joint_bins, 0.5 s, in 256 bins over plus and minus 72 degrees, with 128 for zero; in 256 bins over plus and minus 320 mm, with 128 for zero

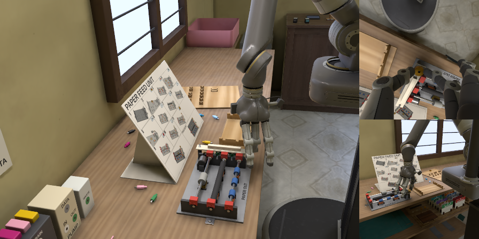R joints -14 33 41 129 -52 37 -41, 321 315 83, 0 0 -100, -49 87 0, 20, tips 0 -22 176, 30 101 173, 0 21 178, -30 100 173. Torso joints 782. Base. Camera 146 1275 686, 35 -81 -46, -93 -37 -6

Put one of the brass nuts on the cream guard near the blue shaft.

128 128 128 128 128 128 128 46 128 124 129 128 128 128 128 132 129 128 128 128 128 128 128 128
